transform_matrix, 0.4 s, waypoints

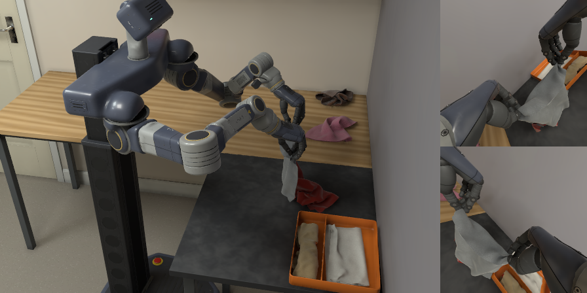R 516 41 260, 11 14 -98, 89 42 16, 0, tips 15 40 123, 21 54 126, 3 52 124, -13 47 122, -28 49 109. L 489 213 260, 14 -12 -98, -97 21 -16, 0, tips 15 -36 125, 21 -50 125, 4 -48 126, -12 -47 122, -28 -49 109. Base. Camera 689 -1295 1129, -25 81 -54, 96 29 -1
right matrix: -0.436 0.893 0.111 0.516 0.896 0.420 0.144 0.041 0.082 0.162 -0.983 0.260; gripper: 0.000; thumb: 0.015 0.040 0.123; index: 0.021 0.054 0.126; middle: 0.003 0.052 0.124; ring: -0.013 0.047 0.122; little: -0.028 0.049 0.109
left matrix: -0.223 -0.965 0.137 0.489 -0.971 0.207 -0.120 0.213 0.087 -0.160 -0.983 0.260; gripper: 0.000; thumb: 0.015 -0.036 0.125; index: 0.021 -0.050 0.125; middle: 0.004 -0.048 0.126; ring: -0.012 -0.047 0.122; little: -0.028 -0.049 0.109
base: 0.000 0.000 0.000

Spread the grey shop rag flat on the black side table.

right matrix: -0.438 0.891 0.119 0.541 0.895 0.419 0.152 0.065 0.086 0.173 -0.981 0.258; thumb: 0.018 0.057 0.116; index: 0.020 0.042 0.121; middle: 0.004 0.049 0.123; ring: -0.013 0.048 0.122; little: -0.028 0.050 0.109
left matrix: -0.216 -0.964 0.155 0.514 -0.973 0.199 -0.117 0.238 0.082 -0.176 -0.981 0.258; thumb: 0.016 -0.048 0.121; index: 0.020 -0.042 0.122; middle: 0.004 -0.044 0.124
